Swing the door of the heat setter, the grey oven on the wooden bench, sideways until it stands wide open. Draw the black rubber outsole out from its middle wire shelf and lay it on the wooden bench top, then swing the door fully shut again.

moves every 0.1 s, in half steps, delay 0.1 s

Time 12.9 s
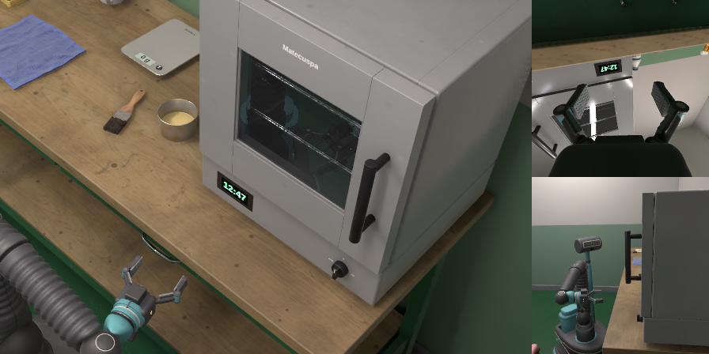C546 R467838504541507591409496542096e370818513

hold
R508494498502502499500
R520484494503506496495
R536468490503510494500
R552454486504514491492
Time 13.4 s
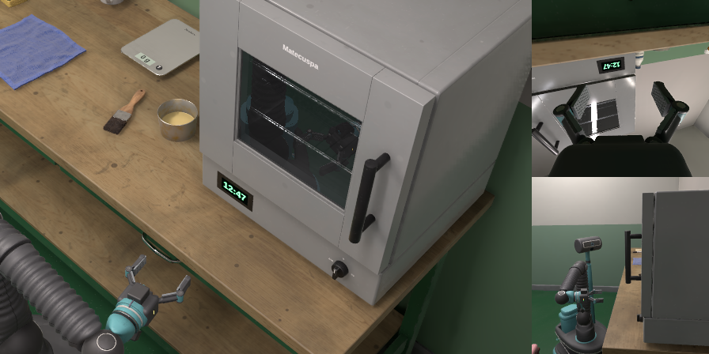C546 R470835503544505590410497544096e371818513

R567444480506518490500
R575434476508520489490
R578428476510522488500
R580428476510524485497
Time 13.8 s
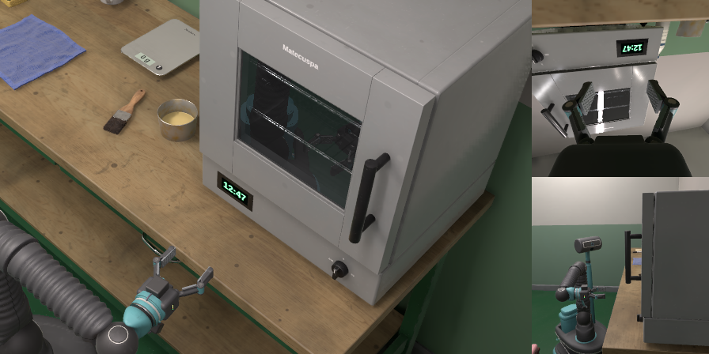C546 R484823499555498584416501555084e375818509

R579428474510524485500
R581428473510524485496
R579428474511524487500
R579428474511526487497
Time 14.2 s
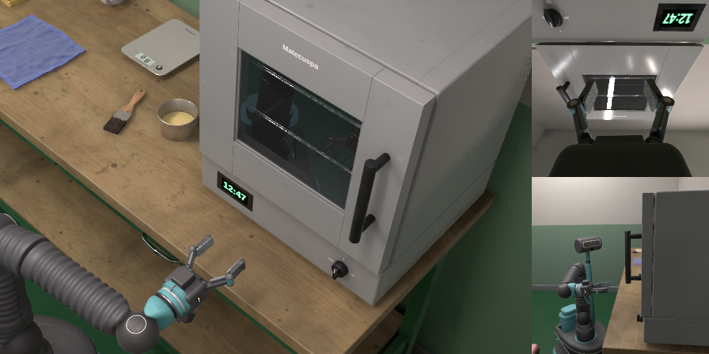C546 R501807494567486573427505568076e381818505

R579426474511526487500
R579426474512524484496
R578426472512524484500
R578426472511526487496
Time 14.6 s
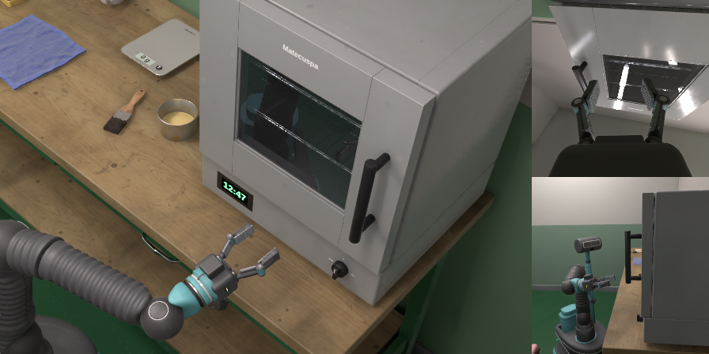C546 R518791488576474559440505580069e389819501

R576426473511526487500
R576428473513526486497
R573432475513526486500
R563438478511524487500
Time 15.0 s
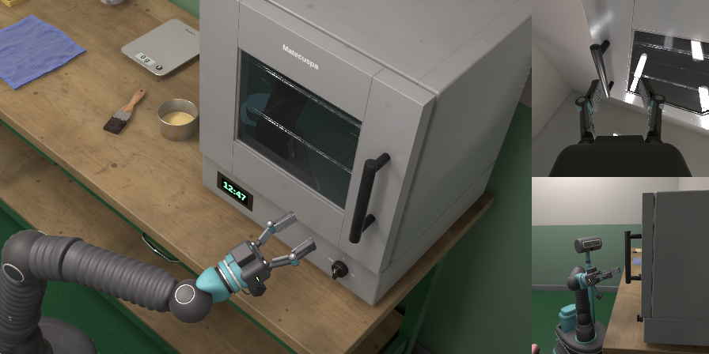C546 R535776483583463543455503589061e400822497

R549450481510520488500
R534466487507514492500
R519480492504508495500
R507492496
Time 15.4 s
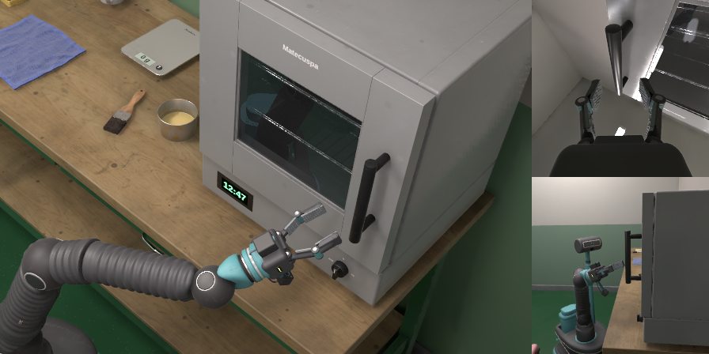C546 R544767480584455530466500594061e410825495

R502498499
hold
hold
R500506500
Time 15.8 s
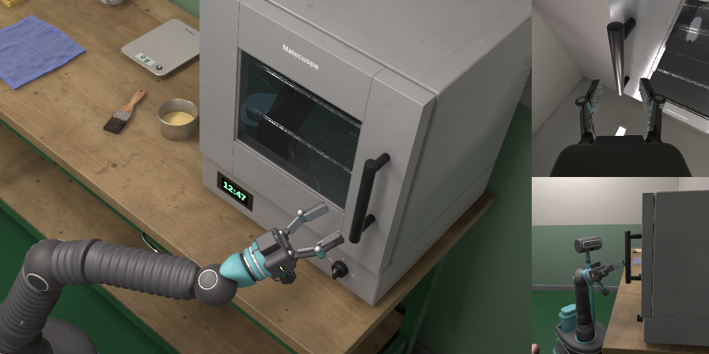C546 R545766479584455529467500594061e411826495

R500518500e498518501
R500532500e500536500
R500538500e502544499
R498528501e500532500
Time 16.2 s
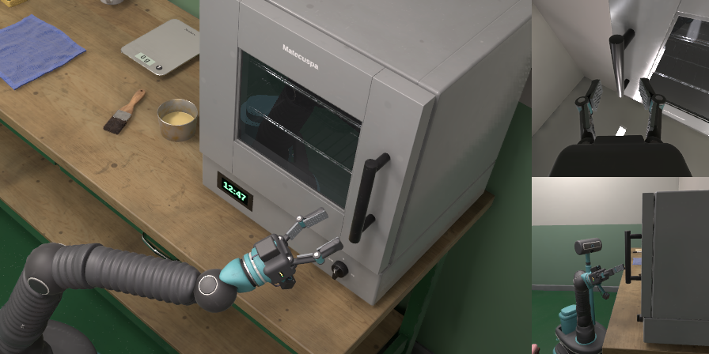C546 R545771479584455529467500594061e411829495

Re500516500
hold
hold
hold
hold
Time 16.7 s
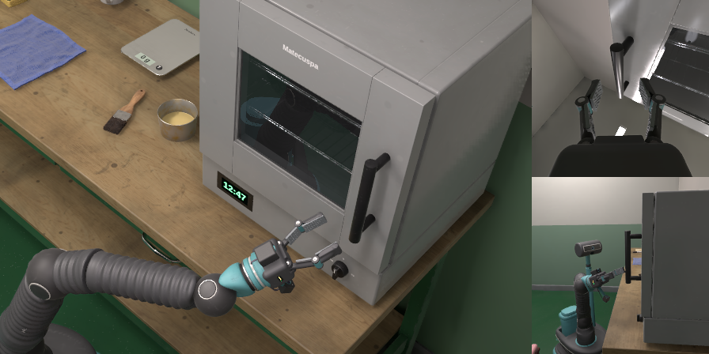C546 R545774480584455529467500594061e411833495

R511494503500500500496
R523488506500500500491
R535484511
R541478512500502500486
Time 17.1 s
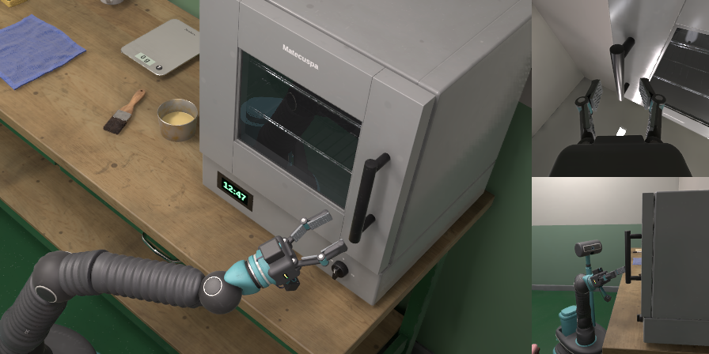C546 R548772480584455529467500594061e414835494

R544476515
R543476513502502499491
R535482511
R525486509
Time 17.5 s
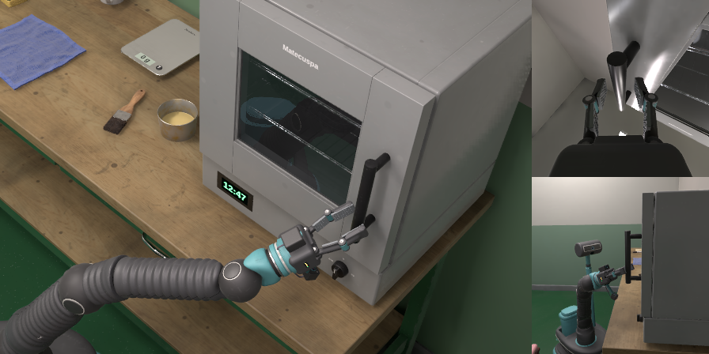C546 R557767484585455528468500595046e427841492

R514492504
hold
hold
R500498500500500500460
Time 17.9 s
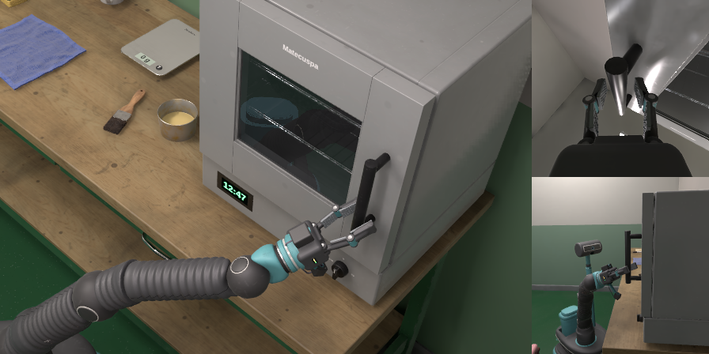C546 R560766484585455528468500595046e434846491

R500498500500500500460
R500500500500500500460
R500500500500500500460
R500500500500500500472
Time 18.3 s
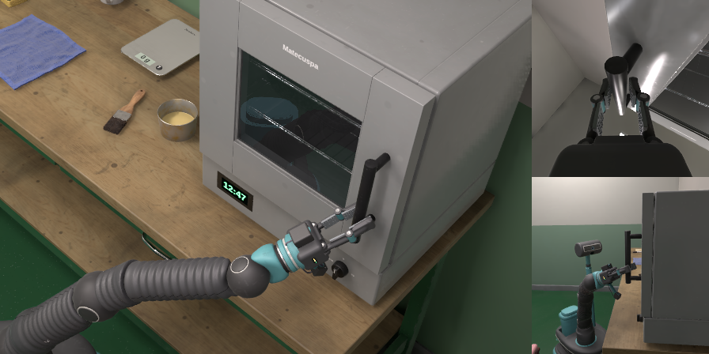C546 R560766484585455528469499595021e434846491

hold
hold
R498500501
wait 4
R492500498498498501500
R484500491499496503500
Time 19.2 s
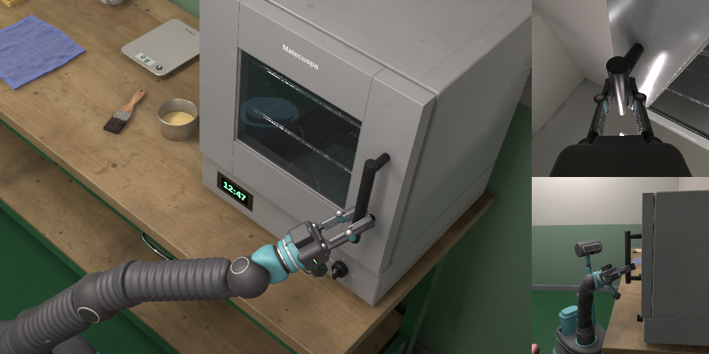C546 R560766484585455528469500595021e434846491

R468500478497492506500
R451500467496490509500
R434500456497486511500
R423500453496482514506
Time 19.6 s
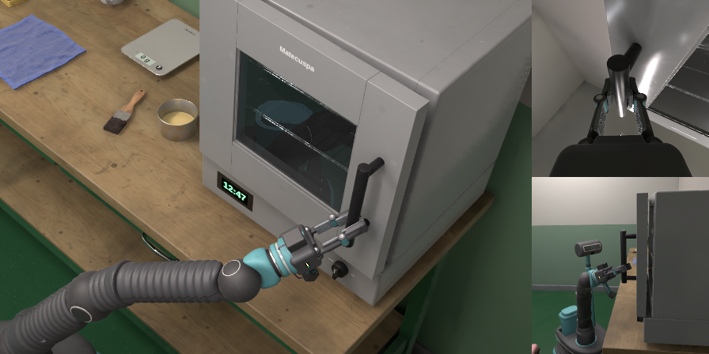C546 R555766480586459530467500594021e430843490

R414500453494482514500
R409500453492484515500
R405500458492484515500
R403500463492486515500
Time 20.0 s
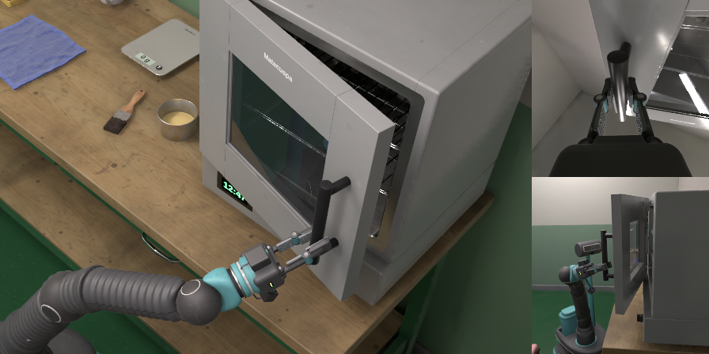C546 R537766469586470540457500591021e418838485

R402500469491486514500
R400502474492486511500
R398502479492486511500
R398502487492486511500
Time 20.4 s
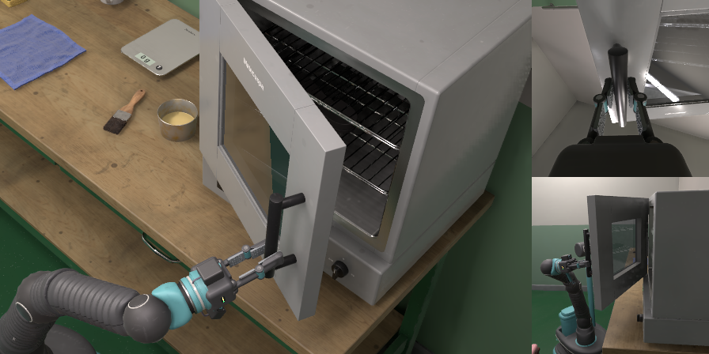C546 R516766461585481549450500587021e407835482

R397502494492486511500
R395502499492484511500
R395502506493484508500
R398502513495484507500
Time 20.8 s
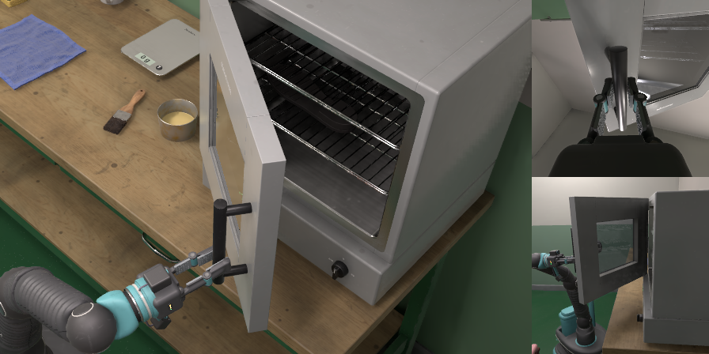C546 R494766456582490556444500583022e398832482

R408502519495486507500
R424502523494486506500
R446500522496488505500
R466500521
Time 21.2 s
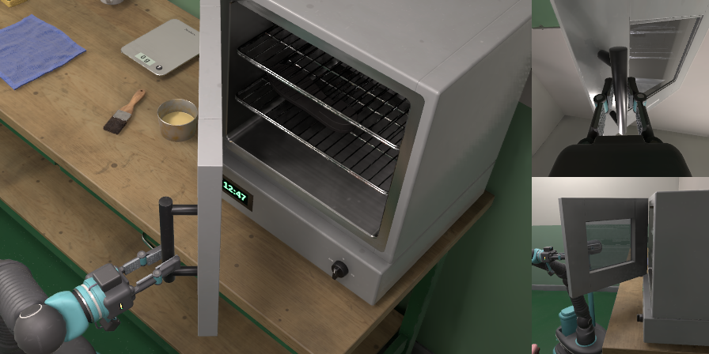C546 R473766457578496562438500578021e390830485

R484500517
hold
hold
R501500502500500500500
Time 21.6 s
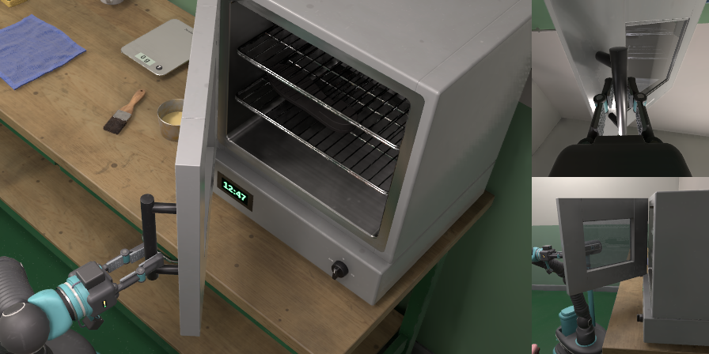C546 R468766457577497564436500577021e388829486

hold
R502500504
hold
hold
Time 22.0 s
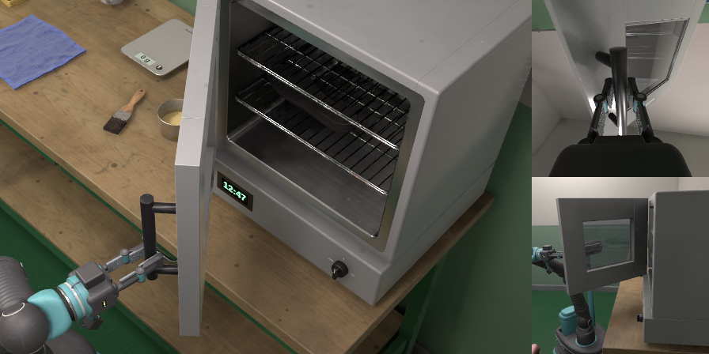C546 R468766457577497564436500577021e388829486

R500500500
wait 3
R501500502500500500526
hold
hold
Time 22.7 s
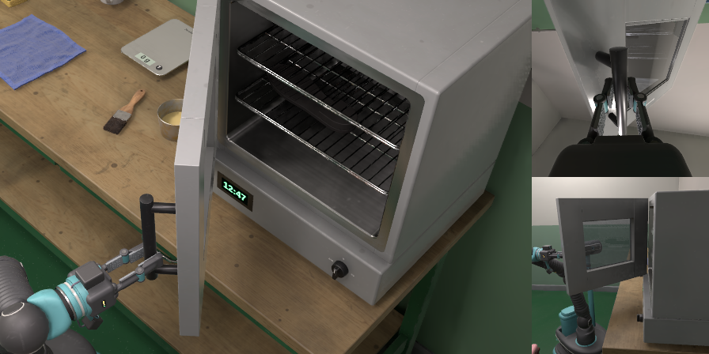C546 R468766457577497564436500577021e388829486

hold
hold
hold
R500502500
R501512502498496496500
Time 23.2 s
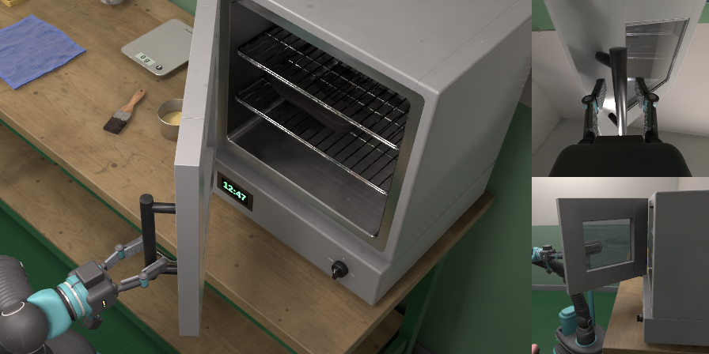C546 R468766457577497564436500577047e388829486

R501528502497494490500
R497550499498496483500
R494568497498496476500
R495584503498496471500
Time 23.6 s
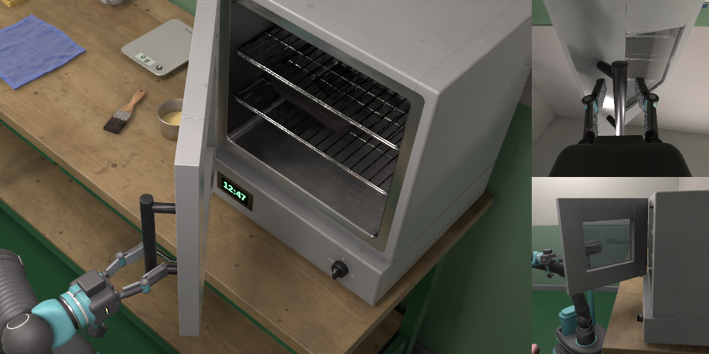C546 R468772458575493566434506575047e385828491

R499594514497498470500
R499596528496498468500
R501596531496498468503
R504596537496498468500
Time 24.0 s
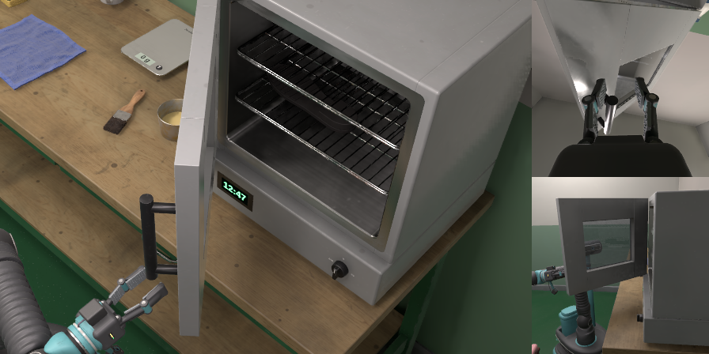C546 R467792460570476567436522574047e379826503

R505592543496500468509
R510588544498502467500
R517582545498502467505
R531570545496502468500
